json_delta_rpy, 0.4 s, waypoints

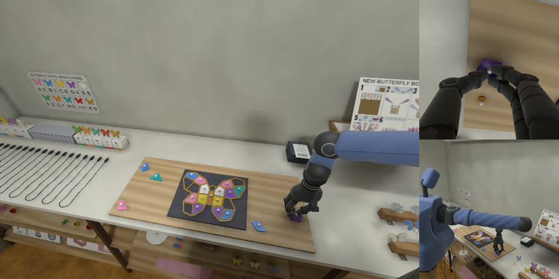R 452 -515 40, 0 0 -100, 37 93 0, 2, tips 0 -13 176, 15 13 178, -15 9 177. Head -17 38. Camera 136 -35 787, 75 -23 -62, -29 -96 0

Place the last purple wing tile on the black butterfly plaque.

{"arm": {"position": {"x": 1.8, "y": 2.8, "z": 24.2}, "rotation": {"roll": 0.1, "pitch": 0.0, "yaw": 0.5}, "grip": 0.00, "thumb": {"thumb_x": 0.0, "thumb_y": 1.4, "thumb_z": -0.6}, "index": {"index_x": 0.0, "index_y": -2.1, "index_z": -0.6}, "middle": {"middle_x": 0.0, "middle_y": 0.9, "middle_z": 0.2}}}
